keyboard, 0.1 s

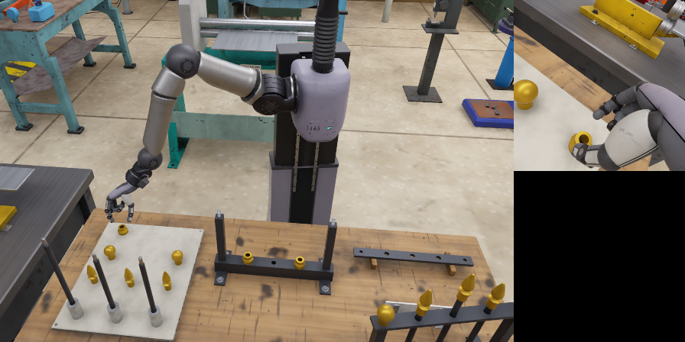R -399 851 865, 2 90 -43, -100 1 -3, 22, tips 12 15 104, 13 63 105, 5 37 62, -8 34 56. Base. Camera 906, 0 61 79, 100 0 0

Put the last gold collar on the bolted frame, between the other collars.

> f7 w1
